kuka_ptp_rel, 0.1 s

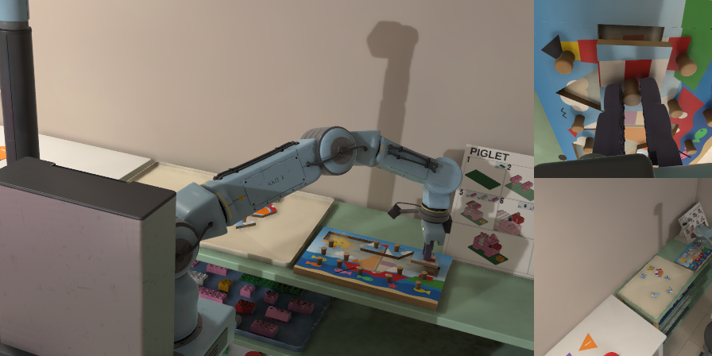R joints 28 70 -23 46 0 80 7, 624 -414 66, -2 0 -100, -97 -26 2, 13. Torso joints 498. Base. Camera -910 -550 859, 86 31 -39, 37 -93 7

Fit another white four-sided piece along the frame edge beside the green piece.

PTP_REL {A1 0.36, A2 0.55, A3 0.37, A4 -0.35, A5 0.45, A6 -0.45, A7 -0.08}
GRIP(10.2)
